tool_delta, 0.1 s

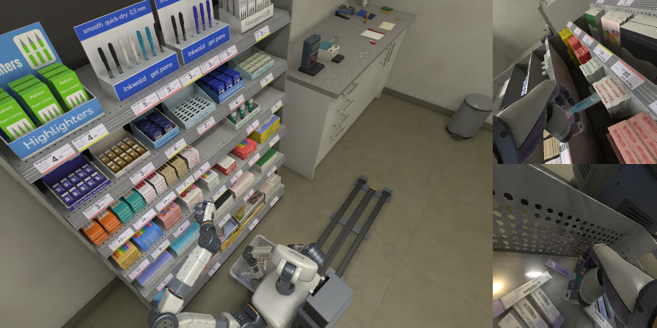R 38 1949 677, 9 100 3, 40 -1 -92, 17, tips 17 24 106, 17 69 107, 6 43 74, -10 40 66, -21 39 60. L -255 1071 693, -77 14 63, -63 1 -77, 7, tips 18 -31 107, 18 -61 108, 6 -45 62, -10 -43 56, -22 -42 51. Base. Camera 1965, -2 75 66, 100 3 0

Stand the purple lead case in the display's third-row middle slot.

R500500505501499500499t500500499i500500500m500500500r500501499l500500500 L500500500500500500493t500497498i502506497m500500500r500500500l500500500 B500500500
